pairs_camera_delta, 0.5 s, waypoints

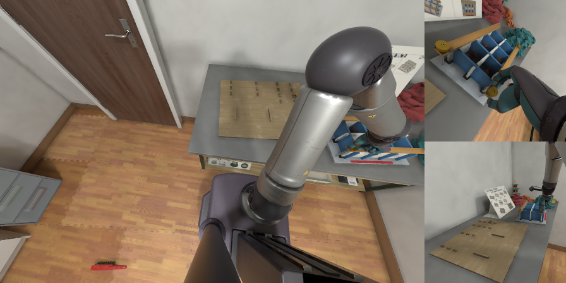R 607 24 604, -2 45 89, 99 -13 9, 33, tips 15 23 124, 24 71 125, 6 71 125, -10 41 63, -22 40 57. Base. Camera 671, 0 -44 -90

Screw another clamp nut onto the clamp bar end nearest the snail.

position x=+2 y=-1 z=-3 rotation rx=+0.7 ry=-21.5 rz=-45.7 grip=+1 thumb thumb_x=+0 thumb_y=-1 thumb_z=+0 middle middle_x=+0 middle_y=+0 middle_z=+0 ring ring_x=+0 ring_y=+0 ring_z=+3 little little_x=+0 little_y=+0 little_z=+2 | base forward=+0 left=+0 turn_left=+0.0
